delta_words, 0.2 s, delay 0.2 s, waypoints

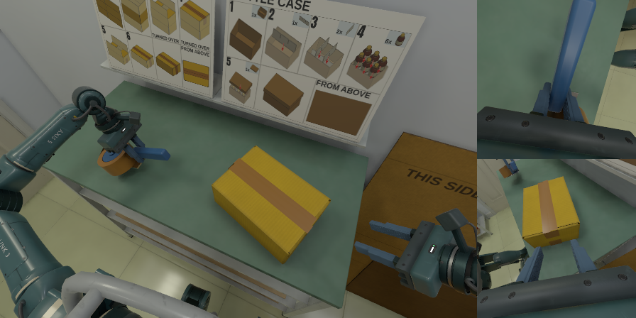R 256 487 149, -55 64 53, 70 1 71, 50. L -302 591 431, 33 94 -12, -36 1 -93, 22. Base. Camera 679, -1 82 57, 100 1 0

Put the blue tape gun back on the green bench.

R right 0 tipaway 0 L left 23 down 48 near 3 tipaway 5 cw 8 tipleft 13 close 13 B499500500
